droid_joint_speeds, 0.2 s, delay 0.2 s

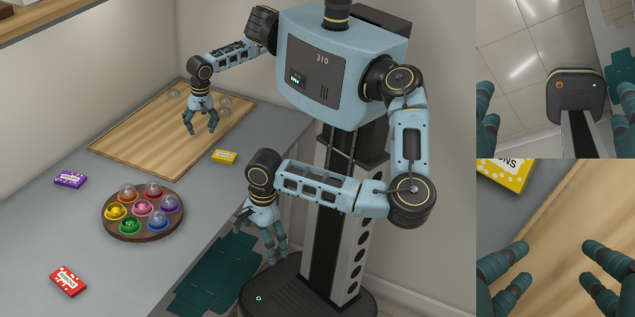R joints -64 26 41 134 48 -82 20, 162 -426 62, 1 1 -100, 89 -46 1, 49, tips 18 -33 131, 19 33 131, -19 32 131, -19 -33 131. L joints 56 45 -72 113 -114 93 -27, 410 150 136, 0 0 -100, 0 -100 0, 112, tips 19 66 131, 19 -66 131, -19 -66 131, -19 66 131. Torso joints 776. Base. Camera 1042 808 1051, -52 -61 -59, -77 64 2

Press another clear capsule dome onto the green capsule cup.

[0.19, -0.66, 0.61, -0.36, 0.14, -0.17, -1.15, 0.56, 0.000, 0.000, 0.000, 0.000, 0.000, 0.000, 0.000, 0.000, 0.000, 0.000, 0.000, 0.000, 0.00, 0.00, 0.00, 0.00, 0.00, 0.00, 0.00, 0.00, 0.000, 0.000, 0.000, 0.000, 0.000, 0.000, 0.000, 0.000, 0.000, 0.000, 0.000, 0.000, -0.002, 0.000, 0.000, 0.00]
